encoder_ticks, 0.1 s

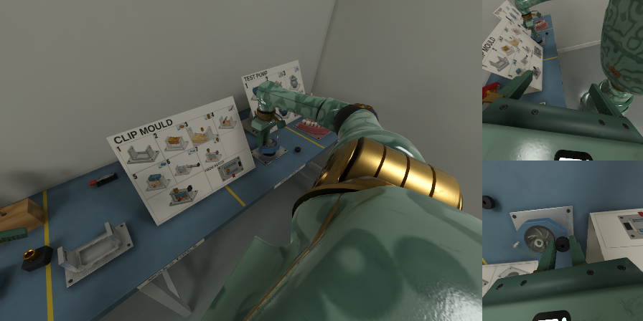R joints 13 75 -8 79 109 -105 32, 375 -616 84, 1 0 -100, 14 99 0, 25. L joints 54 37 -38 111 -95 95 -98, 382 53 278, -29 -84 -46, -81 47 -35, 110. Torso joints 371. Base. Camera 102 -68 552, 42 -59 -69, -82 -58 0
2198,2907,1957,2946,3286,852,2417,25,2668,2464,1612,3314,963,3132,929,110,371,0,0,2048

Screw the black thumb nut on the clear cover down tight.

2205,2933,1914,2953,3299,892,2745,0,2667,2464,1613,3315,963,3132,929,110,371,0,0,2048
